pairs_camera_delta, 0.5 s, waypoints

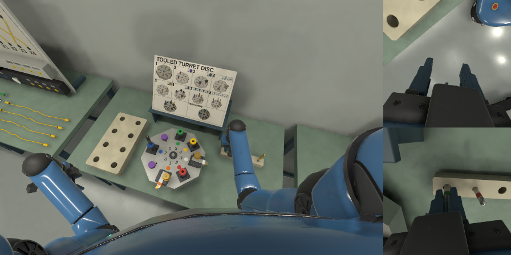R 199 119 946, 0 53 85, 100 5 -3, 13. L -484 235 731, 0 52 85, 44 76 -47, 52. Base. Head -11 58. Camera 1742, 0 -53 -85

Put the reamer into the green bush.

R: position x=-14 y=-53 z=-76 rotation rx=+0.2 ry=+0.0 rz=+0.0 grip=-7 | L: position x=+0 y=+0 z=+0 | base forward=+0 left=+0 turn_left=+0.0 | head pan=+0.1 tilt=+0.0
